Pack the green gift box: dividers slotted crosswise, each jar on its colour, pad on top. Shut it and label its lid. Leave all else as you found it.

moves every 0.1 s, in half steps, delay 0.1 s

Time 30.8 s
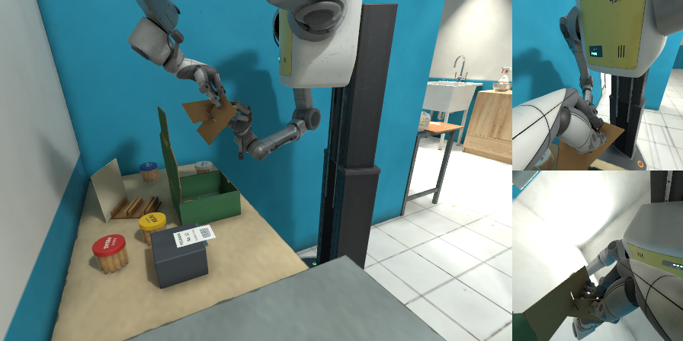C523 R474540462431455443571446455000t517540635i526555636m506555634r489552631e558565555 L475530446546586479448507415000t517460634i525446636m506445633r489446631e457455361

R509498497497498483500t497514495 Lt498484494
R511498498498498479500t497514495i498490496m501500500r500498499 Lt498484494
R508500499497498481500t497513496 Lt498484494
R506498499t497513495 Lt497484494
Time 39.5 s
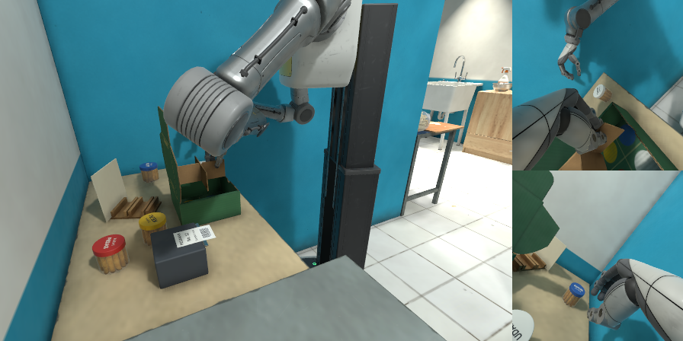C523 R430575533455588485416453473022t515531634i525570635m507570635r489570631e555561573 L466580459475597494535504407000t517460634i525446635m506445633r489446631e482520352

L502536502492494497500t496484494
L502546500t496484494
L502550498500500500500t496484494e515518505
L502550498t496484494e513518504
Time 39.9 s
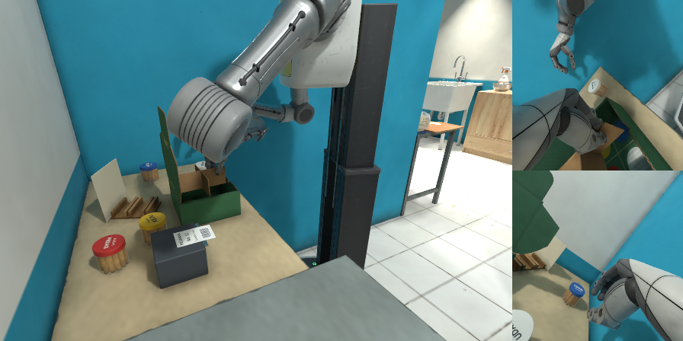C523 R430575533456588485416453473022t515531634i525570635m507570635r489570631e555561573 L466588459478597489539498408000t517460634i525446635m506445633r489446631e482524355

L502546500t496484494e513520504
L502540500t496484494e513518504
L502530500t496484494e511514504
L502524500t496484494e508510503
